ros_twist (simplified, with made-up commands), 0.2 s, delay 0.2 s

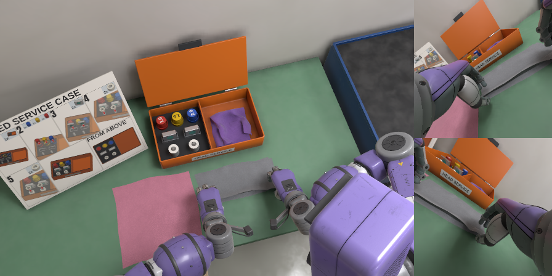R 382 -63 39, 24 -4 -97, 96 -13 24, 26, tips 15 26 124, 23 68 125, 6 67 125, -10 40 66. L 409 134 38, 24 -4 -97, -96 13 -24, 27, tips 15 -26 124, 21 -68 125, 4 -67 125, -13 -68 122. Base. Camera 69 255 1300, 39 -13 -91, -38 -93 -3

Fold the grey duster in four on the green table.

right_twist: {linear: {x: 0.001, y: -0.013, z: 0.043}, angular: {x: 0.02, y: 0.09, z: 0.00}}
right_gripper: {position: 0.043}
right_thumb: {thumb_x: 0.000, thumb_y: -0.039, thumb_z: 0.000}
right_index: {index_x: 0.000, index_y: 0.039, index_z: 0.000}
right_middle: {middle_x: 0.000, middle_y: 0.037, middle_z: 0.000}
right_ring: {ring_x: 0.000, ring_y: 0.000, ring_z: 0.000}
left_twist: {linear: {x: -0.002, y: -0.009, z: 0.094}, angular: {x: 0.06, y: 0.14, z: -0.22}}
left_gripper: {position: 0.046}
left_thumb: {thumb_x: 0.000, thumb_y: 0.051, thumb_z: 0.000}
left_index: {index_x: 0.000, index_y: -0.051, index_z: 0.000}
left_middle: {middle_x: 0.000, middle_y: -0.052, middle_z: 0.000}
left_ring: {ring_x: 0.000, ring_y: -0.044, ring_z: 0.000}
cmd_vel: {linear: {x: 0.000, y: 0.000}, angular: {z: 0.00}}
